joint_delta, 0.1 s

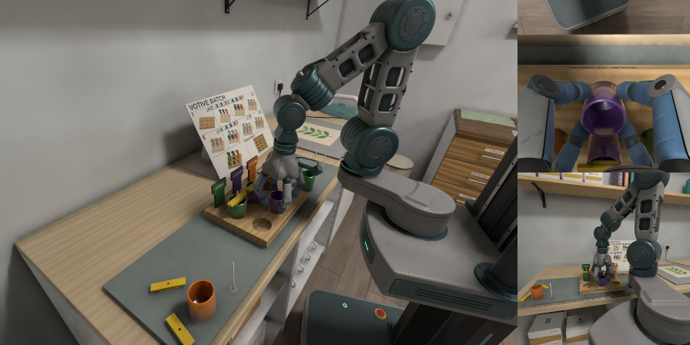R joints 30 -50 -7 146 1 41 -7, 415 -12 76, 1 -1 -100, 90 43 1, 52, tips 0 -34 157, 34 0 157, 0 37 158, -37 0 158. Torso joints 572. Camera 357 580 520, 17 -84 -52, -97 -23 5

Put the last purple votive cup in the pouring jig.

R556425480458501562517531t500484500i516500500m500515500r486500500
